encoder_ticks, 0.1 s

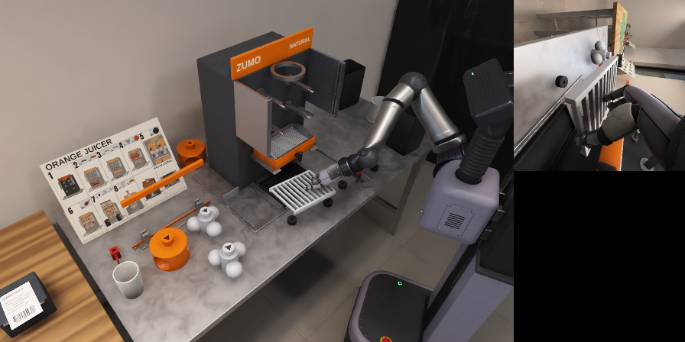R joints 134 26 55 128 46 48 -129, 474 39 869, 61 -24 -75, 44 90 7, 49, tips 15 -1 104, 11 83 105, 5 38 53, -8 36 47. Torso joints 604. Base. Camera 245 953 1775, 33 -66 -68, -90 -44 0
3568,2344,2669,3505,2571,2591,581,49,15,-1,104,11,83,105,5,38,53,-8,36,47,604,0,0,2048

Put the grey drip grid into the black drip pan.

3558,2364,2644,3499,2548,2568,565,34,15,26,103,12,60,107,5,38,52,-8,35,47,604,0,0,2048
